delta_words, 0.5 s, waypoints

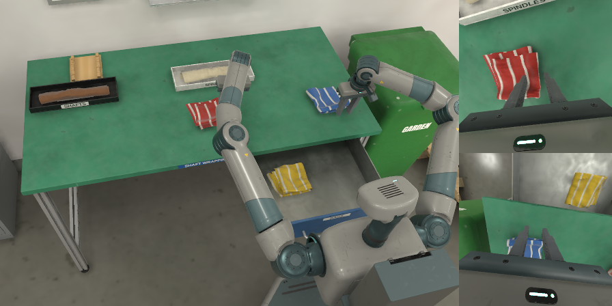R 514 1225 1153, -4 99 13, -97 -1 -24, 34. L 47 1298 1225, -16 99 3, 96 15 23, 45. Base. Camera 2195, 4 80 60, 100 -5 0

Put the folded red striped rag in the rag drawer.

R right 0 L left 5 down 19 near 1 tipaway 1 tipright 3 close 6 B500500500
